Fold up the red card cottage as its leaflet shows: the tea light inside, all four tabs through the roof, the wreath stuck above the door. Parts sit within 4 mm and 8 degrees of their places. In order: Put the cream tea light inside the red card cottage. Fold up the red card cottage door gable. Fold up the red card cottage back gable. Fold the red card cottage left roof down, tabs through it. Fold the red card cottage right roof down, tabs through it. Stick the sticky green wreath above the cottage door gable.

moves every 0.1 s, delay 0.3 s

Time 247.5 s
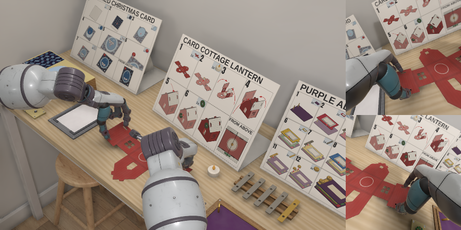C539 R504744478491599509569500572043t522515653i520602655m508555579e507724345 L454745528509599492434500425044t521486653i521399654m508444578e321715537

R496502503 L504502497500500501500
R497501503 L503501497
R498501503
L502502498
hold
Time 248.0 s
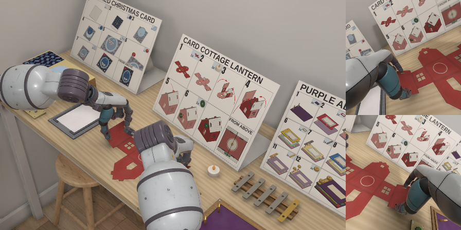C539 R503744479495600504569500572043t521515653i520602655m508555579e507723348 L455744527505600496434500425044t520486653i521399654m508444578e325715537

L501502499
hold
hold
Rm500501499
R499502501t501508500i502492500m500501501 Lt502492500i501507500m500501502
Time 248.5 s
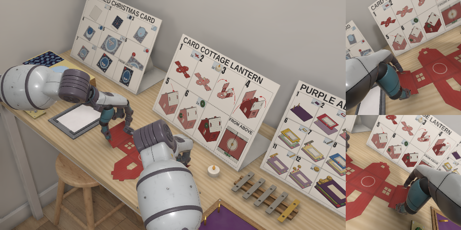C539 R503744480495600504569500572043t521515653i520602655m508555579e507723349 L455744526505600496434500425044t519486653i521399654m508444578e325715537

R499503500t501501500i501499500m500499506 L500503500t502499500i501500500m500501506
R500503500t501493500i501506500m500498510 L500504500t502506500i501493500m500502510
R501503500t501490500i501508500m500500508 L499503501t502509500i501491500m500500507
R501499499t500490500i500508500m500501508 L499499501t501509500i500491500m500499508e498496501
R501494499t500495500m500500505 L498494501t500505500i499496500m500500506
R500488499e503492501 L499489501t500501500i500499500
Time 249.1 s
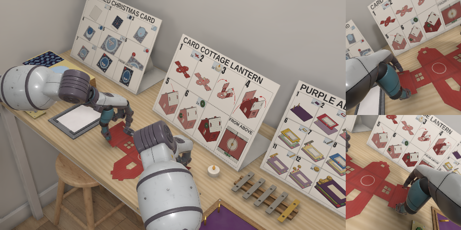C539 R503744480495600505569500573049t521511653i521606655m508554588e507723348 L455745526505600495434500425050t521490653i522393654m508446587e325715537

R500487500 L499487500
R500491500 L500491500
hold
hold
hold
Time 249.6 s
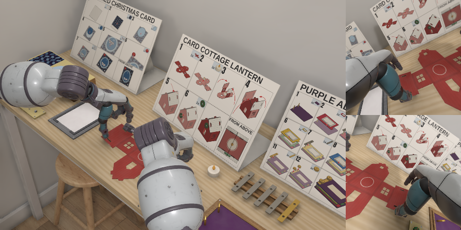C539 R503740479495600505569500573056t521506653i521610655m508554593e508721349 L455740526505600495434500425056t521494653i522390654m508446593e325713538

Ri500501500
Rt500495500i500506500
Rt500489500i500512499
Rt500485499i500513499
Rt500486499i500513498
Rt500491499
hold
